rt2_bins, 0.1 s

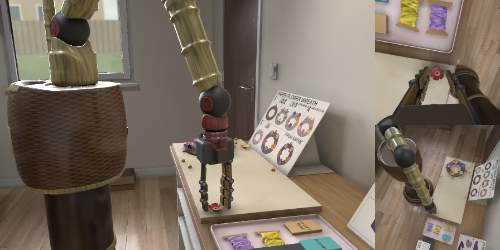R 338 -488 47, 0 0 -100, -100 3 0, 48. Base. Camera -34 -1180 445, 38 90 -22, 92 -39 -2

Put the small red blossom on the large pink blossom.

0 128 128 128 128 128 128 193 128 128 128
